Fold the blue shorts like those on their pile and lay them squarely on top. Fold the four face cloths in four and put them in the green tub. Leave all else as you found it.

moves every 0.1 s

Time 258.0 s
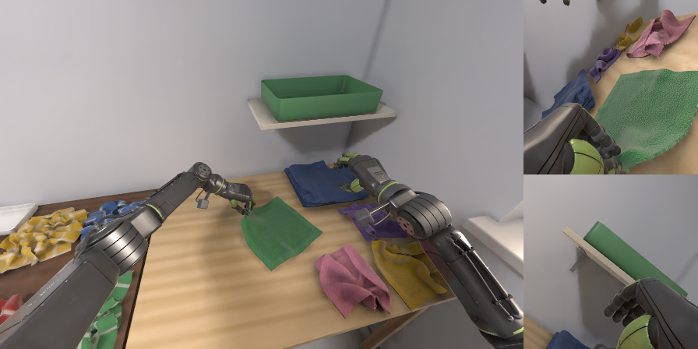C538 R551587362478571567479429567036t515521624i521572625m504573625r488573622l472575609e605607258 L480639374517598507402518492001t512464625i518447626m503448626r487453622l473451609e427584301 E500538

E500535
E500554
E500555
hold
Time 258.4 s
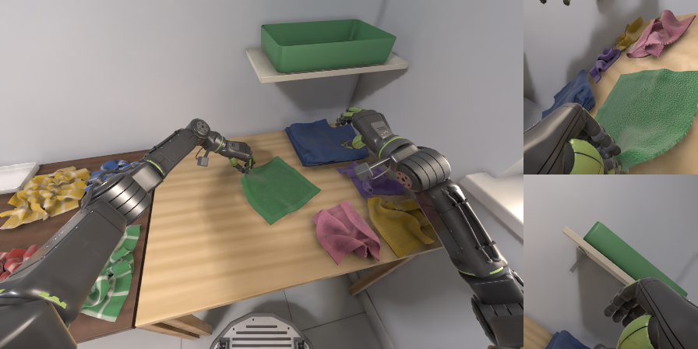C549 R551583365478571567479429567036t515521624i521572625m504573625r488573622l472575609e605603261 L480634377517598507402518492001t512464625i518447626m503448626r487453622l473451609e427580304 E500550

hold
hold
hold
hold
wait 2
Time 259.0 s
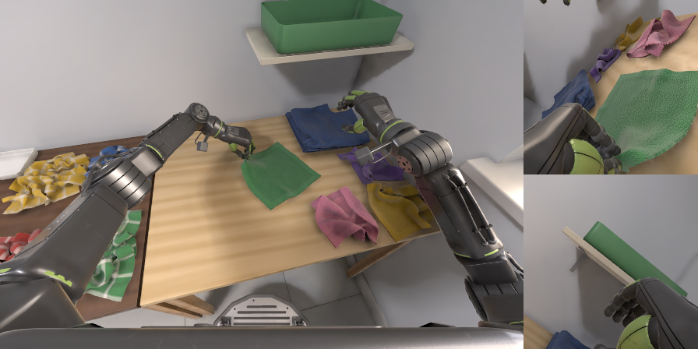C552 R551582365478571567479429567036t515521624i521572625m504573625r488573622l472575609e605602262 L480633377517598507402518492001t512464625i518447626m503448626r487453622l473451609e427579305 E500552

R494503496498502500500
R487509493496504499500
R479516491493506498500
R473520489491507498500
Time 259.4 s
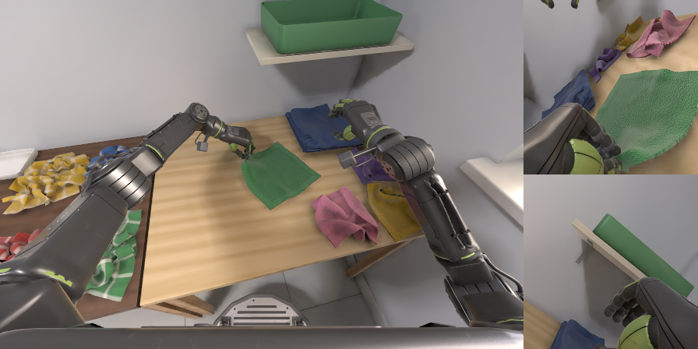C552 R545588362484576563482435574036t515521624i521572625m504573625r488573622l472575609e599606263 L480633377517598507402518492001t512464625i518447626m503448626r487453622l473451609e427579305 E500552

R472521489490508498500
R474522489490508498500
R475522488490508498500
R475522488490508498500
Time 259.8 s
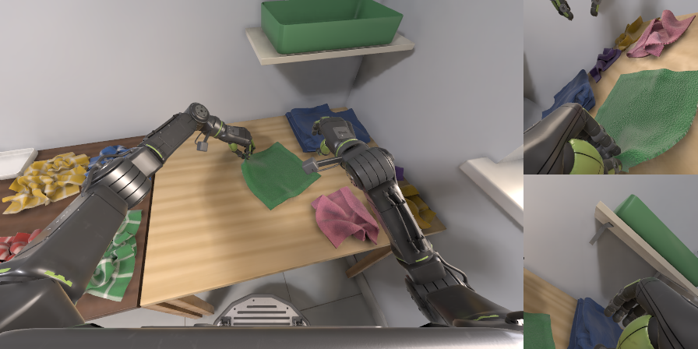C552 R534599357493585552490448585036t515521624i521572625m504573625r488573622l472575609e586614266 L480633377517598507402518492001t512464625i518447626m503448626r487453622l473451609e427579305 E500552

R476522489490508498500
R477523490490508498500
R477524490490508498500
R478524490490508498500
